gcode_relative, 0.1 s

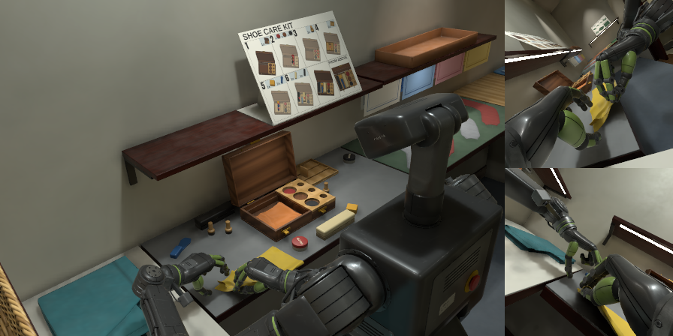R 429 146 53, 63 34 -70, 66 23 71, 0, tips 14 37 125, 25 47 125, 6 49 126, -10 43 56, -22 42 51. L 490 177 50, 5 -47 -88, -10 87 -48, 52, tips 15 -13 124, 24 -81 125, 6 -80 125, -10 -40 66, -22 -39 60. Base. Camera -331 658 913, 69 -54 -48, -64 -77 -6

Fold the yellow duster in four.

T1 G91 G1 X0.3 Y-1.4 Z5.0 A0.8 B0.2 C-0.4 S0.1
T2 G91 G1 X-1.5 Y4.0 Z-0.1 A-3.1 B-0.3 C0.9 S52.3
